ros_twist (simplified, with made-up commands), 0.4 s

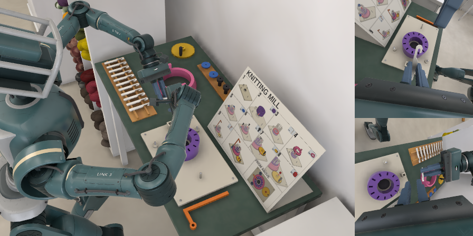R 461 -22 222, -5 64 -77, -4 77 64, 17. L 466 80 163, 12 -65 -75, -97 -24 6, 11. Base. Camera 184 -861 1143, 23 63 -74, 94 -34 0

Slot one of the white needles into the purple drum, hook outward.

right_twist: {linear: {x: 0.036, y: 0.061, z: 0.001}, angular: {x: 0.16, y: -0.01, z: 0.06}}
right_gripper: {position: 0.017}
left_twist: {linear: {x: 0.013, y: -0.020, z: 0.021}, angular: {x: -0.11, y: -0.13, z: -0.29}}
left_gripper: {position: 0.000}
cmd_vel: {linear: {x: 0.000, y: 0.000}, angular: {z: 0.000}}
